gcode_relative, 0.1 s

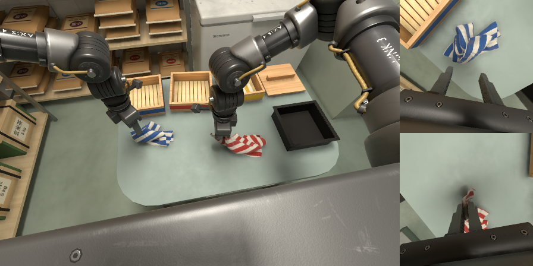R 420 -140 98, 0 0 -100, 98 -18 0, 9. L 490 157 130, 0 0 -100, -81 -59 0, 53. Camera 115 -12 682, 48 -9 -87, -18 -98 0

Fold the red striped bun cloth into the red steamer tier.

T1 G91 G1 X0.6 Y6.5 Z-6.1 A0.0 B0.0 C0.0 S5.1
T2 G91 G1 X-1.5 Y2.0 Z0.0 A0.0 B-0.1 C-0.5 S53.5
